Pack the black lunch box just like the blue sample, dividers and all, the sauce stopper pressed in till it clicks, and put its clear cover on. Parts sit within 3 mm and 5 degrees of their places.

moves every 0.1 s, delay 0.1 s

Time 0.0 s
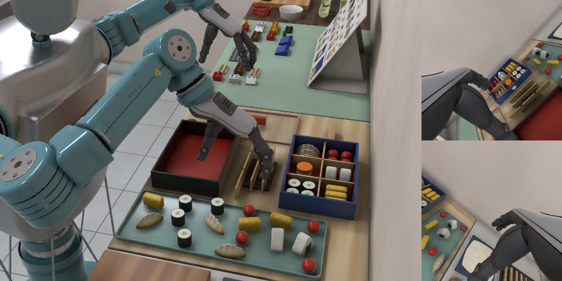C534 R508631428500600500593500464096t515488623i521606624m504606625e439610387 L507628525500600500407500536096t515512623i521394624m504394625e485609602

hold
B499503505
B495510519
B490519536
B486527551
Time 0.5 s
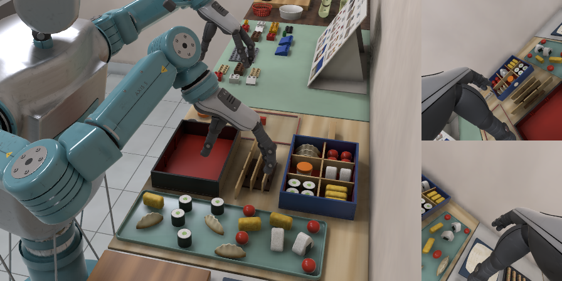C534 R511632436500600500595500468096t515488623i521606624m504606625e441610390 L506628532500600500405500532096t515512623i521394624m504394625e483609606

B484531559
B483532561
B485529556
B488524546
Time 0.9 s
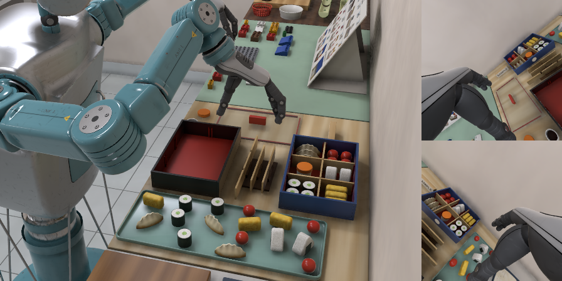C534 R519631476500600500599500485096t515488623i521606624m504606625e458610416 L497628570500600500401500515096t515512623i521394624m504394625e462609636

B492516531
B496507513
hold
hold
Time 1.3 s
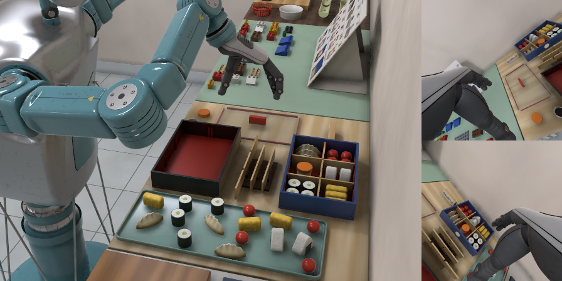C534 R519631493500600500600500493096t515488623i521606624m504606625e466610433 L490628585501600500400501507096t515512623i521394624m504394625e447609652

hold
hold
hold
hold
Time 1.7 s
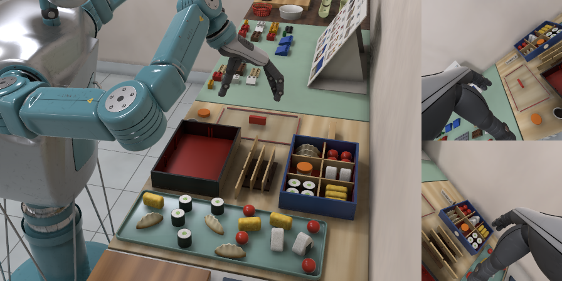C534 R520631492500600500600500493096t515488623i521606624m504606625e466610432 L491628584500600500400500507096t515512623i521394624m504394625e447609651

hold
Ri499500500m500495500
Ri497500500m500471496
Ri495500500m501446477
Ri495500500m502447460
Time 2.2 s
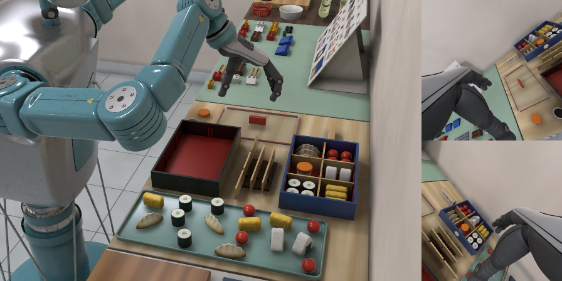C534 R520631492500600500600500493094t515488623i519606624m504588624e466610432 L491628584500600500400500507096t515512623i521394624m504394625e447609651

Rm502467455
hold
hold
Rm500499496
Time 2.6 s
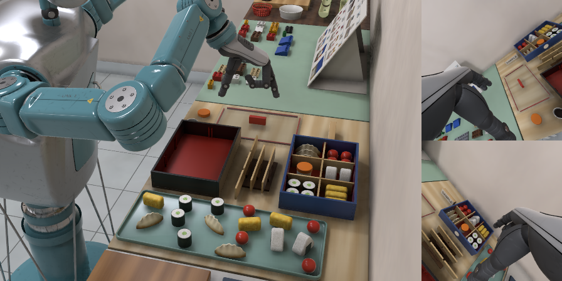C534 R520631492500600500600500493072t515488623i515605624m506544577e466610432 L491628584500600500400500507096t515512623i521394624m504394625e447609651

Rm500500498
R499501500500499500500t500503501i500491502 L501501500500501500500t500497501i500503501m500504500
R494504498501496501500t500509502i500485502 L503506500500503500500t500491501i500509501m500509500
R487509496502492501500t500511501i500484501 L507512500500505500500t500489501i500511501m500512500
R478517493504486502500t500512501i500488500 L513522500500510500500t500488500i500512500m500512500
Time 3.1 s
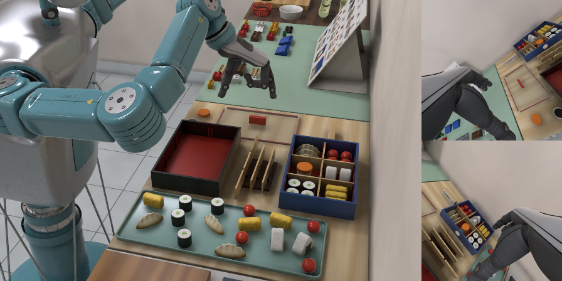C534 R519632492500600500600500496065t515491624i515597626m506544574e465610431 L491629585500600500400500509096t515509624i521398625m504398625e447609652

R468524490506480504500t500510500i500489500 L519532500500515500500t500489500i500511500m500512500
R459530487507474505500t500510500i500488500 L524541501500519500500t500488500i500511500m500512500
R454534485508470505500t500510500i500488500 L527545501500521500500t500486500i500511500m500512500
R452536485509468505500t500510500i500488500 L528547501500522500500t500487500i500511500m500512500
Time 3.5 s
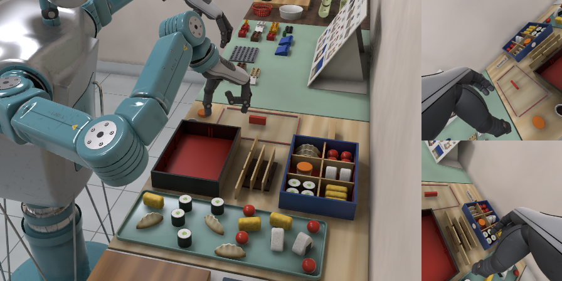C534 R505642488494600507597504524043t515505625i515581626m506544574e456620417 L499642584500600500404500529066t515494624i521413626m504413625e445617654

R452536485509468506500t500509500i500495500 L527545501499521499500t500498500i500501500m500501500
R452536486508469506500t500509500i500495500e454517471 L524540501499518499500t500490499i500507499m500504499
R455534487508471505500t500509500 L520534501500515499500t500499500i500504500m500503500
R460530488507474505500t500500499 L516526500500513500500t500497500m500505500e506505497
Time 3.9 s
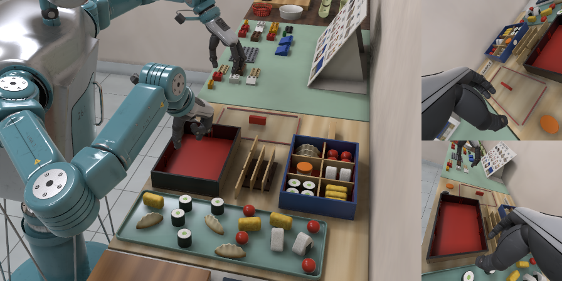C534 R484657482482597514576505565027t515516625i515571626m506544574e437631402 L510661585500600500417500556048t515484624i521421625m504421625e445624654

R466525490506477505500t500509498i501488497m500500499 L512520500500510500500t500491499i500507500m500504500
R473520492505482504500t500503500i500499500m499500500 L508513500500506499500t500501500i500501500m500501500
R480516494504487503500t500504500m500500501 L504508500500503500500t500501500i500499500
R487510496502491502500t500502500i500501500m500500501
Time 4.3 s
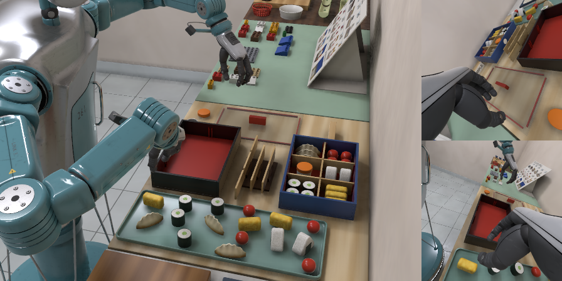C534 R469668478472595515550501587015t515523624i516563624m506544574e425634397 L516670585500600500427500568035t515477624i521429625m504426625e448626653

R493506498501495501500t500501500i500502500 L500500500500501500500
R497503499 L500500500
R499501500500499500500
R500500500i499502500
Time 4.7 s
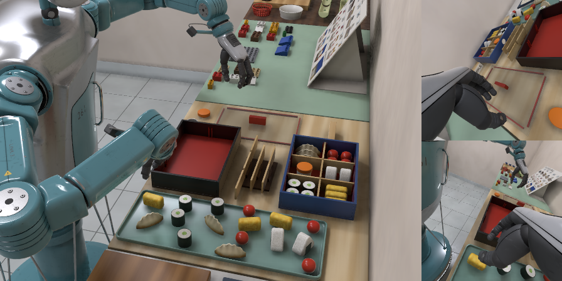C534 R465671477469594514542500591016t515524624i516567625m506544575e423635396 L516671585500600500428500570040t515480624i521426625m504426625e448627652

hold
hold
R500506500
R500514499
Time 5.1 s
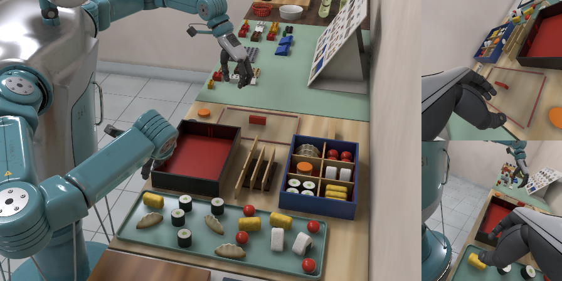C534 R465671477469594514541500591017t515524624i515569625m506544575e423635396 L516671585500600500428500569040t515480624i521426625m504426625e448627652

R500525498
R500532498
R499532499
R500527500
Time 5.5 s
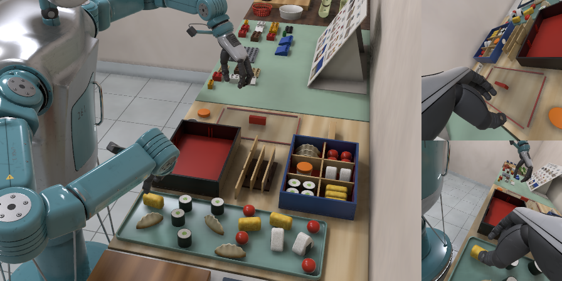C534 R465682476469594514541500591017t515524624i515569625m506544575e422637396 L516671585500600500428500569040t515480624i521426625m504426625e448627652

R500519500
R500511500
R500505500
hold
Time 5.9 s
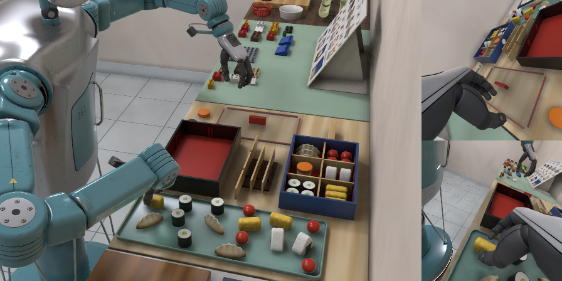C534 R465690476469594514541500591017t515524624i515569625m506544575e421640397 L516671585500600500428500569040t515480624i521426625m504426625e448627652

hold
Rt500502500i500498500
Rt500505500i500496500
hold
Rt500504500i500496500
Rt499504500i500496500
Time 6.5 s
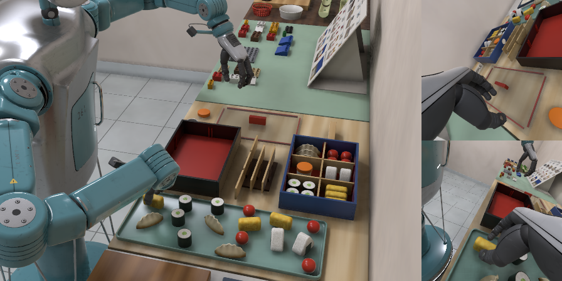C534 R465690476469594514541500591012t516528624i515566625m506544575e421640397 L516671585500600500428500569040t515480624i521426625m504426625e448627652

Ri500496500
Rt499504500i500496500
Rt500501500i500498500
Rt501503499i501497499m500500497
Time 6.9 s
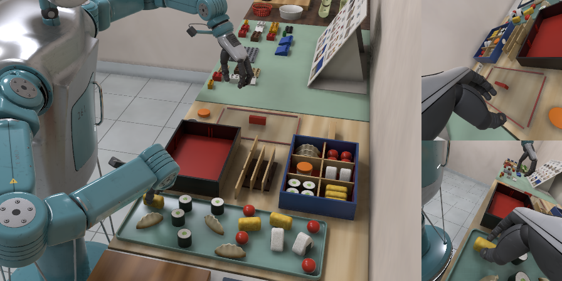C534 R465690476469594514541500591008t515531625i515563626m506544575e421640397 L516671585500600500428500569040t515480624i521426625m504426625e448627652

Rt501505499i501495499
Rm500500497
Rm500500497
Rm500500497
R500499500
R499493500
R500485500
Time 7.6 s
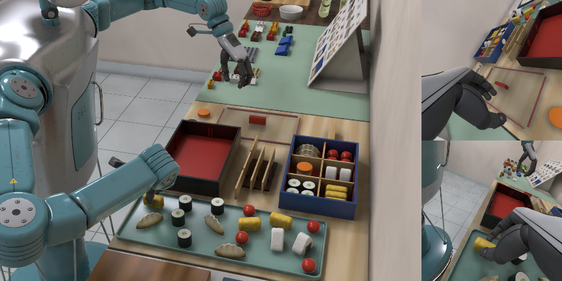C534 R465690476469594514541500591007t515531625i516562626m506544569e421640397 L516671585500600500428500569040t515480624i521426625m504426625e448627652

R502473501499500501500
R507465504498500502500
R518469512493498503500e536498513
R530479520488496504500e558502527
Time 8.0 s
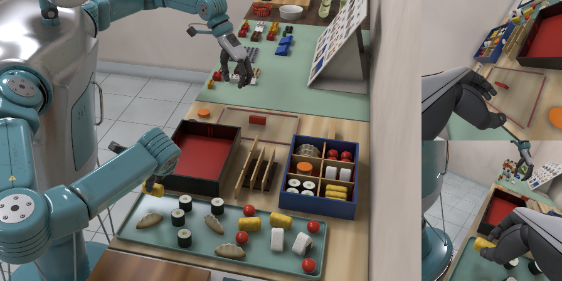C534 R466679477468594513541502591007t515531625i516562626m506544569e424638397 L516671585500600500428500569040t515480624i521426625m504426625e448627652

R542490529484494505500e572502543
R548498533482494506500e574498556
R545501531482494506500e562492559
R538503527485495505500
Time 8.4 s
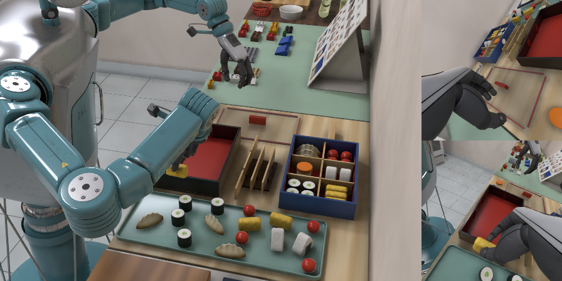C534 R482673487460591490533524591007t515531625i516562626m506544569e452638414 L516671585500600500428500569040t515480624i521426625m504426625e448627652

R528510519489496503500
R518518512493498502500
R509518505497499500500
R503512502
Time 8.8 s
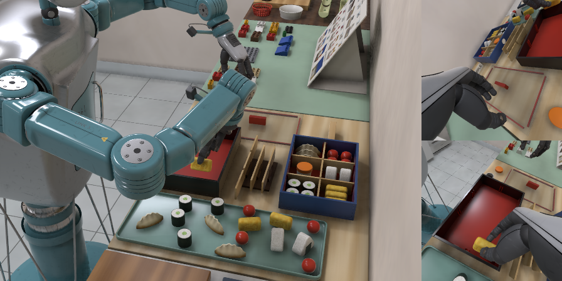C534 R494677495455585472526542587007t515531625i516562626m506544569e466636433 L516671585500600500428500569040t515480624i521426625m504426625e448627652

R500506500500500499500
hold
hold
hold
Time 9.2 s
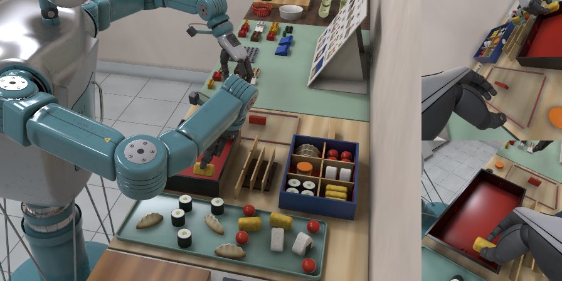C534 R495680495456585471526543587007t515531625i516562626m506544569e467638434 L516671585500600500428500569040t515480624i521426625m504426625e448627652

R501506500
R501512501
R500516500
R500516499
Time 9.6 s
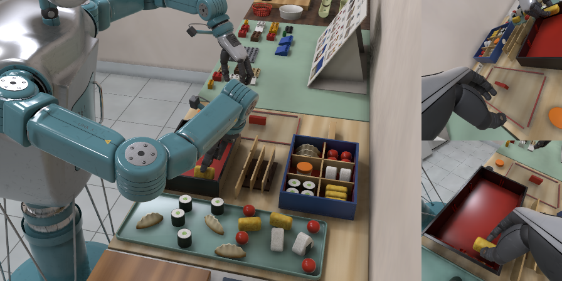C534 R495684496456585471526543587007t515531625i516562626m506544569e466639434 L516671585500600500428500569040t515480624i521426625m504426625e448627652

R500512498
R500508498t501503499i500497499
Rt500501500i500499500
Rt500499500i500501500
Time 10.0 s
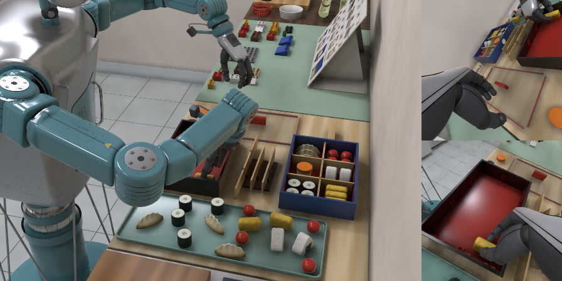C534 R495688495456585471526542587007t515531625i516562626m506544569e466642434 L516671585500600500428500569040t515480624i521426625m504426625e448627652

Rt500499500i500502500
Rt500498500i500502500
Rt500498500i500503500
Rt500497500i500503500
Rt500499500m500500502
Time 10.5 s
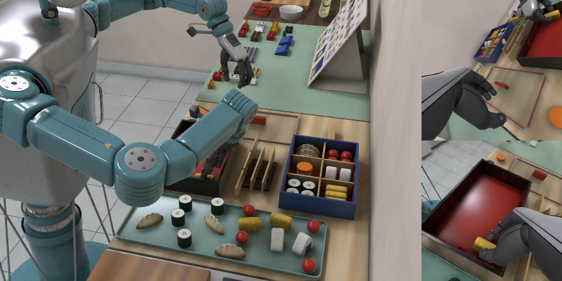C534 R495688495456585471526542587011t515529625i516565626m506544569e466642433 L516671585500600500428500569040t515480624i521426625m504426625e448627652

hold
Ri499500500m500500502
R500500500499500500500m500500502
R500500500496500501500m500500502
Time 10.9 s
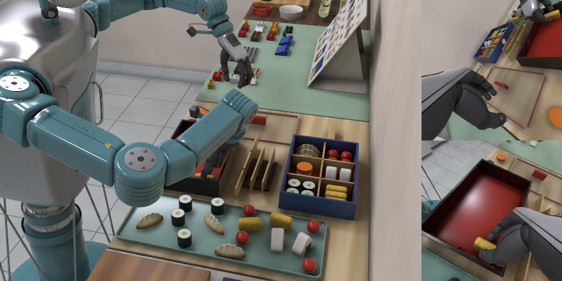C534 R495688495456585471526543587013t515528625i515567626m506544571e466642433 L516671585500600500428500569040t515480624i521426625m504426625e448627652

R500499500491500502500m500500502
R499498499485500504500m500500502
R499498499480500505500
R499498499480500505500
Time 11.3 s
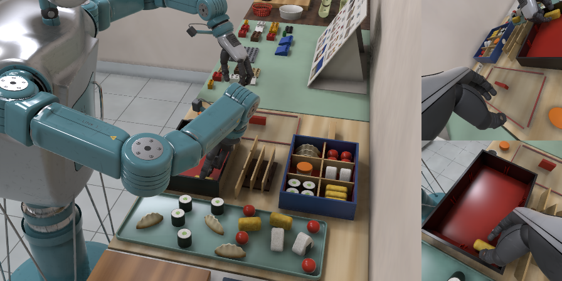C534 R495688494453577458524557578012t515528625i515567626m507543573e468640438 L516671585500600500428500569040t515480624i521426625m504426625e448627652

R500498500483500505500
R500499499488500503500
R500500499493499502500
R500500500497500501500
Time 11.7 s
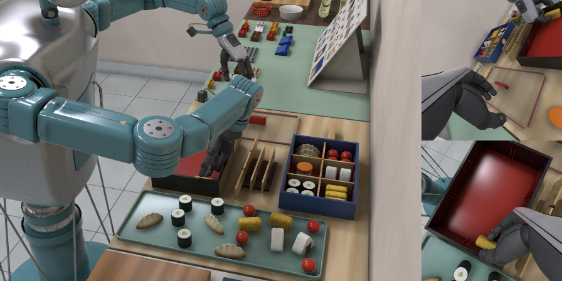C534 R495687493448563442520575564012t515528625i515567626m507543574e473637449 L516671585500600500428500569040t515480624i521426625m504426625e448627652

R500499500m499500501e502494502
R500494500e503488500
R501488501500500500500e502485500
R500487501e502487501
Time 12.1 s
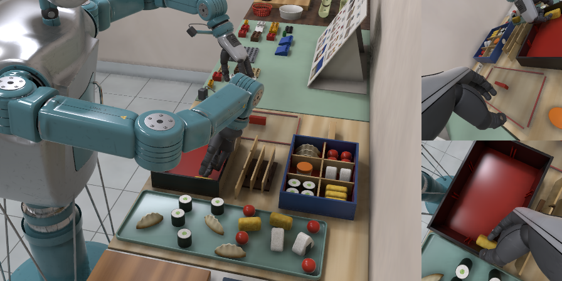C534 R495685493448562441519576562012t515528625i515567626m506543574e473634450 L516671585500600500428500569040t515480624i521426625m504426625e448627652

R500489501
R500494500
R500497500
hold
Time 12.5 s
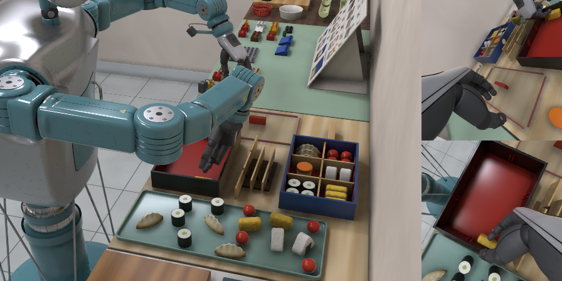C534 R495681493448562441519576562012t515528625i515567626m506543574e474630450 L516671585500600500428500569040t515480624i521426625m504426625e448627652

hold
hold
R500494500
R501489499501499500500t500498500i500501500e500490498
R505487493504497498500t500497500i500502500
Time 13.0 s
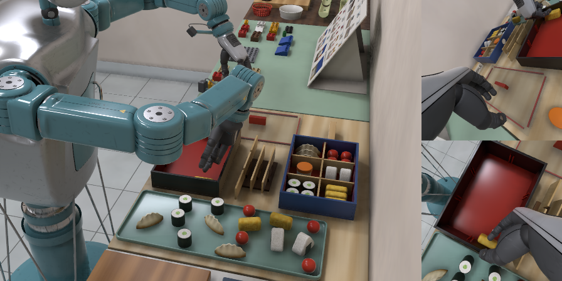C534 R495680493448562441519576562012t515528625i515567626m506543574e474630450 L516671585500600500428500569040t515480624i521426625m504426625e448627652

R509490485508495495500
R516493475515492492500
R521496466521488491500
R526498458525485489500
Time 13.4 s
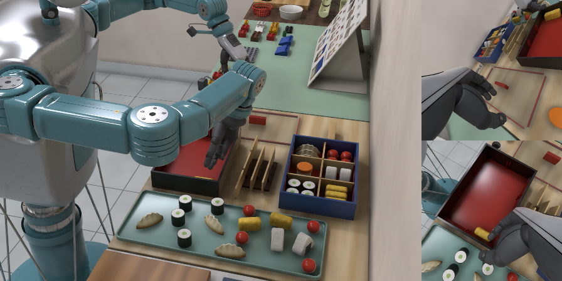C534 R499676487457572446519566573015t515525625i515568626m506543575e471627441 L516671585500600500428500569040t515480624i521426625m504426625e448627652

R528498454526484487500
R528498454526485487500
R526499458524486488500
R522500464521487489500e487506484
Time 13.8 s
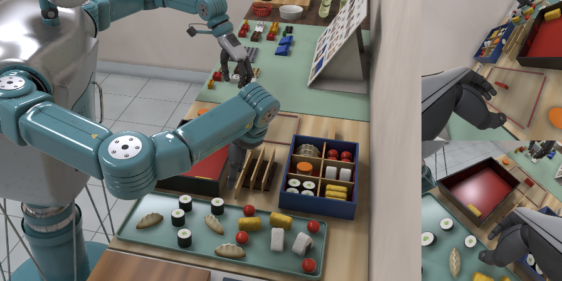C534 R511676470482594471509531595016t515525625i515568626m506543575e462631424 L516671585500600500428500569040t515480624i521426625m504426625e448627652

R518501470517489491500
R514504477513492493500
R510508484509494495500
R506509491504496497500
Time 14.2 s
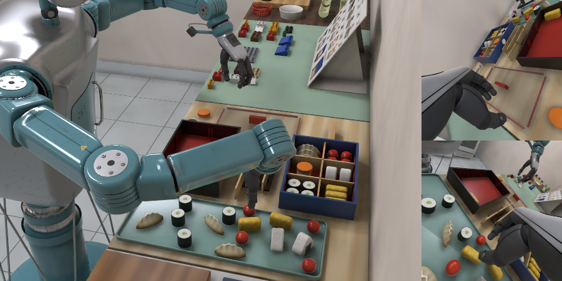C534 R520676457497600496496504600016t515525625i515568626m506543575e458634419 L516671585500600500428500569040t515480624i521426625m504426625e448627652

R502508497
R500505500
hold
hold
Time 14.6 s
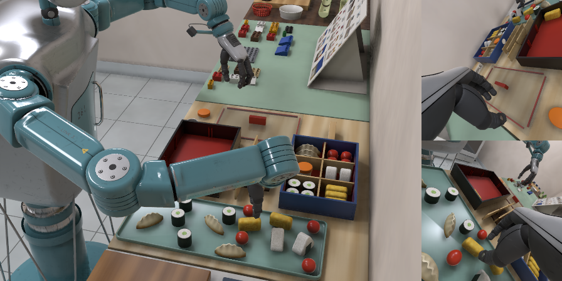C534 R522680455500600500493500600016t515525625i515568626m506543575e458636420 L516671585500600500428500569040t515480624i521426625m504426625e448627652

R500500500
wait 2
R497506501501501500500
R495512503
R495518502
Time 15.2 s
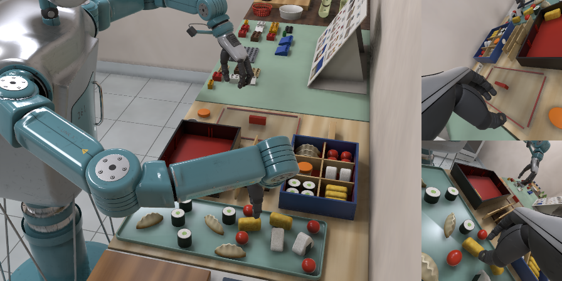C534 R521681455500600500493500600016t515525625i515568626m506543575e457636420 L516671585500600500428500569040t515480624i521426625m504426625e448627652

R496521502
R498517501
R499511500
R500506500
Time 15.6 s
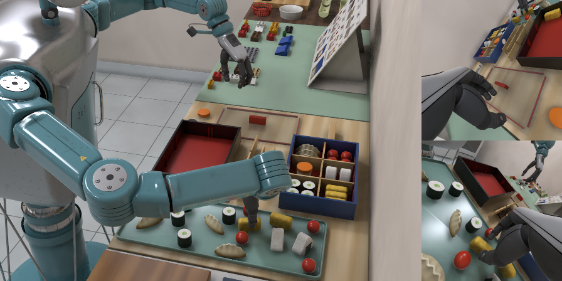C534 R519688456500600500494500600016t515525625i515568626m506543575e456640419 L516671585500600500428500569040t515480624i521426625m504426625e448627652

hold
hold
Rt500504500i500496500
Rt500507500i500494500
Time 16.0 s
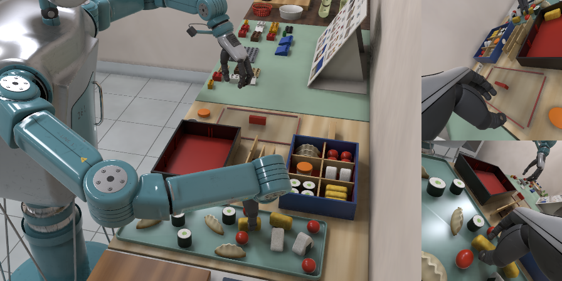C534 R519690456500600500494500600016t515525625i515568626m506543575e456641419 L516671585500600500428500569040t515480624i521426625m504426625e448627652

Ri500493500
Rt500506500i501493500
Rt500501499i500497499
Rt500505498i500495498m501500498
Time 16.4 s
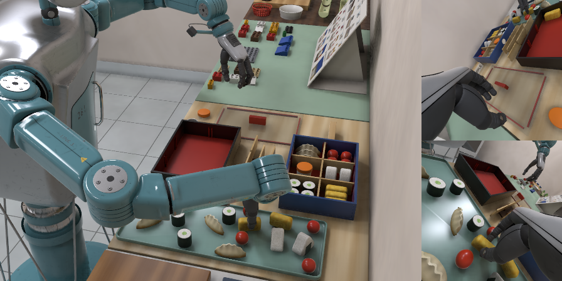C534 R519690456500600500494500600007t515531625i515562626m506543575e456641419 L516671585500600500428500569040t515480624i521426625m504426625e448627652

Ri500495498m501500497
Rt501507499i501495499
Rt501505499m500500497
hold
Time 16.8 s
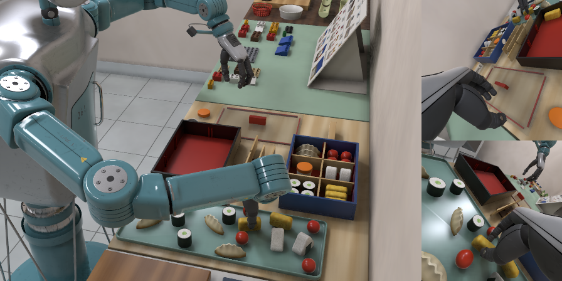C534 R519690456500600500494500600007t515531624i515562626m507544572e456641419 L516671585500600500428500569040t515480624i521426625m504426625e448627652

Rt500505499m500500497
R500499500
R500493500
R500484501
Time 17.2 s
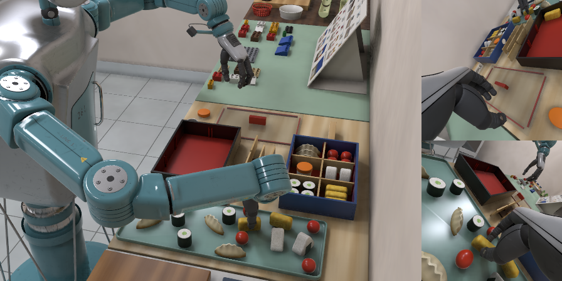C534 R519689456500600500494500600007t515531625i516562626m507544569e456641419 L516671585500600500428500569040t515480624i521426625m504426625e448627652

R499472503499500500500
R496464508498501501500e502482496
R490468520495504501500
R484480533491507501500
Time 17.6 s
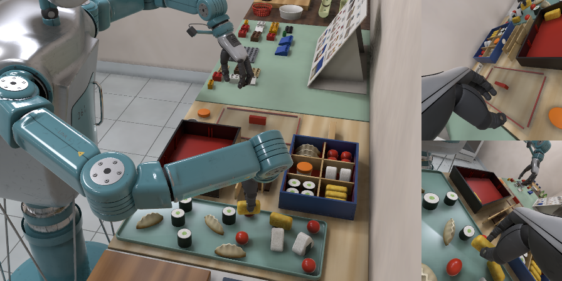C534 R518677459499600498495502600007t515531625i516562626m507544569e456636418 L516671585500600500428500569040t515480624i521426625m504426625e448627652

R478491546487510501500
R474497554485511501500
R472500557484512502500
R472500556485512502500e521487526
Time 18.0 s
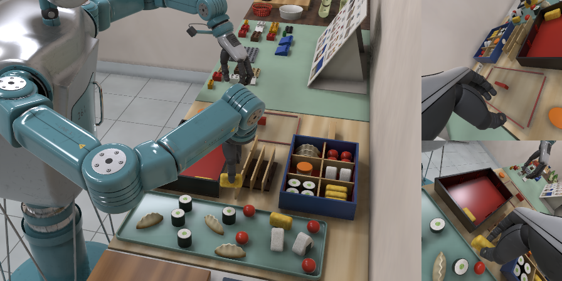C534 R508673478497597478509522597007t515531625i516562626m507544569e457632418 L516671585500600500428500569040t515480624i521426625m504426625e448627652

R475501550487511501500e522487530
R479503543488509501500e521491533
R485510531491507501500e515498527
R491516520495504501500e509503518
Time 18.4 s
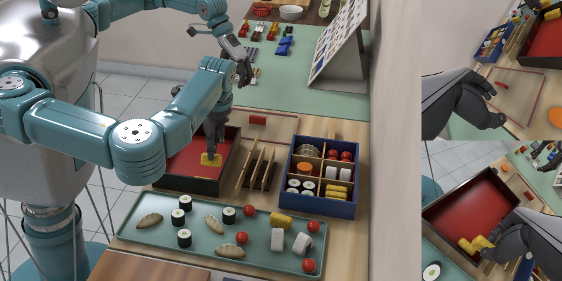C534 R498674498490591460522541588007t515531625i516562626m507544569e467627431 L516671585500600500428500569040t515480624i521426625m504426625e448627652

R495516509
R498512503500501500500
R500506501
R500502500
